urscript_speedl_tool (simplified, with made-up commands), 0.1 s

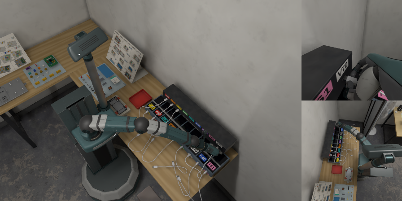R 406 1588 692, 45 78 44, 68 2 -73, 4, tips 18 33 107, 19 59 108, 6 45 62. Base. Camera 1703, -2 82 57, 100 3 0

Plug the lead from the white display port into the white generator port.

speedl(in_tool([0.000, 0.000, 0.000, 0.00, 0.00, 0.00]), a=5)
rq_move(255)
set_thumb([0.000, 0.000, 0.000])
set_index([0.000, 0.000, 0.000])
set_middle([0.000, 0.000, 0.000])
set_base([0.000, 0.000, 0.00])
